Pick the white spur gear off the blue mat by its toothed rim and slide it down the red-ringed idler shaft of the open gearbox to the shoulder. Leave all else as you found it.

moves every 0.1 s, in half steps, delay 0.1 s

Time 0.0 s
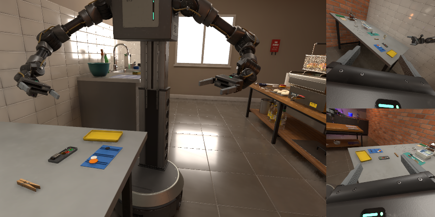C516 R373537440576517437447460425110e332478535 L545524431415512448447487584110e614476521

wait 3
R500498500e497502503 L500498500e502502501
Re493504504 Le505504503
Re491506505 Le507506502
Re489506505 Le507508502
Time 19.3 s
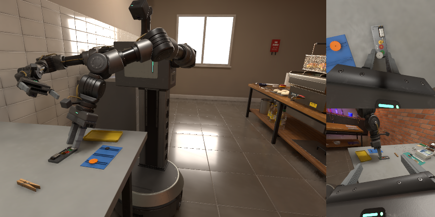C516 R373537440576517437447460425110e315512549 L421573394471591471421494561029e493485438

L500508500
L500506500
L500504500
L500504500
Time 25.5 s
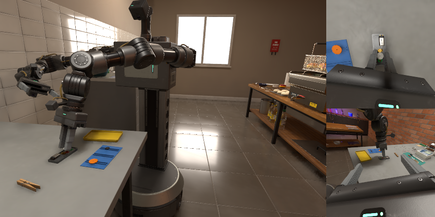C516 R373537440576517437447460425110e315513549 L417573389484595472414500551020e475493448

L500508500
L500506500
L500506500
hold
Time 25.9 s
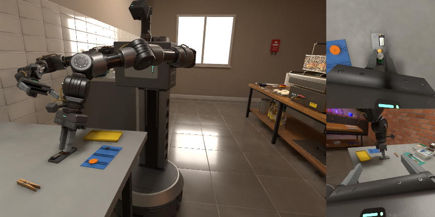C516 R373537440576517437447460425110e315513549 L417574389484595472414500551020e474494449

L502504501
hold
L502504499
L500506500
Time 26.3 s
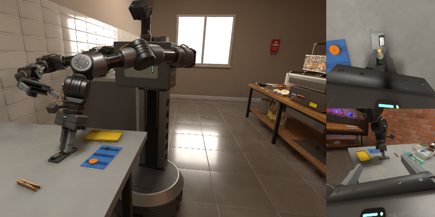C516 R373537440576517437447460425110e315513549 L417575389483594472414500551020e475494448

hold
hold
L500500500
hold
hold
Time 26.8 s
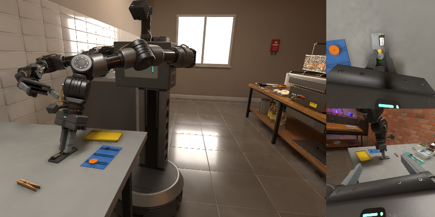C516 R373537440576517437447460425110e315513549 L417575389484594472414500551020e474495449

hold
hold
hold
L500500500500500500514
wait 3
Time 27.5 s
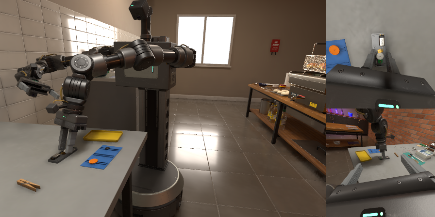C516 R373537440576517437447460425110e315513549 L417575389484595472414500551034e474495449

L502490501
L502470501
L504444505
L508422512
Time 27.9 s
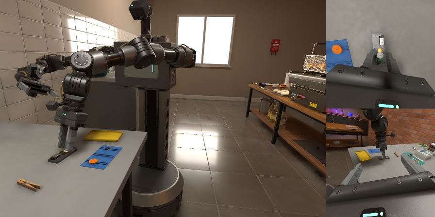C516 R373537440576517437447460425110e315513549 L417571389484595472414500551034e475493448

L511412518
L514414519
L512428521
L511446518
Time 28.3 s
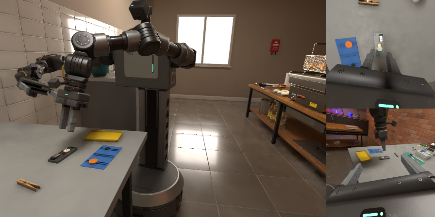C516 R373537440576517437447460425110e315513549 L419555393484594471414500551034e481480446

L507464510
L504484505
hold
hold
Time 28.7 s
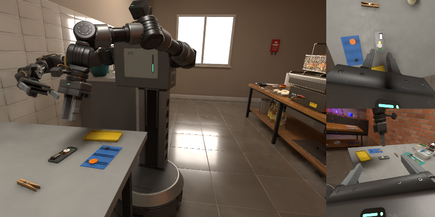C516 R373537440576517437447460425110e315513549 L420549395484594472414500551034e484473446

hold
hold
hold
hold
